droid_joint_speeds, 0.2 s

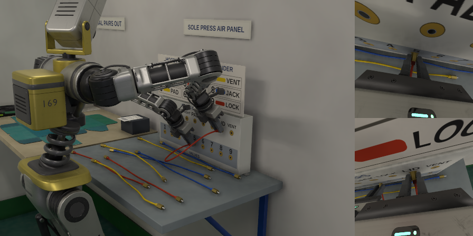R joints 104 29 -122 94 -118 52 -97, 586 -144 173, 58 -2 -81, -3 -100 0, 15. L joints 76 13 -101 75 -137 60 -103, 591 25 71, 59 -3 -81, -5 -100 0, 16. Torso joints 454. Base. Camera -528 -1244 617, 61 75 -25, 77 -63 1

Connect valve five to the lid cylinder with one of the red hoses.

[-0.01, -0.02, 0.00, -0.03, 0.02, 0.01, -0.01, 0.73, 0.00, -0.01, 0.00, -0.02, 0.01, -0.02, -0.02, 0.73, 0.000, -0.002, 0.000, 0.00]
